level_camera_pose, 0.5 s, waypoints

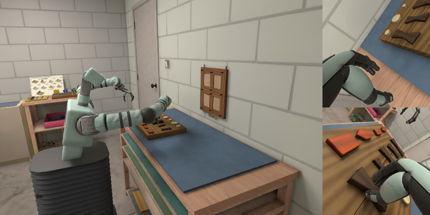R -44 505 1448, 0 100 3, -49 -3 87, 12, tips 13 28 104, 18 52 105, 4 52 105. L -312 424 1821, 0 100 0, -99 0 -15, 50, tips 13 -8 104, 17 -71 106, 3 -71 105. Base. Camera 568, -1 27 96, 100 3 0
R489626612500600503451497587012t500500500i500500500m500500500 L422606705500600500401500485050t500500500i500500500m500500500 B500500500

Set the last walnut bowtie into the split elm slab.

R489627612500600503451498587000t500501500i500500501m500499500 Li501499500
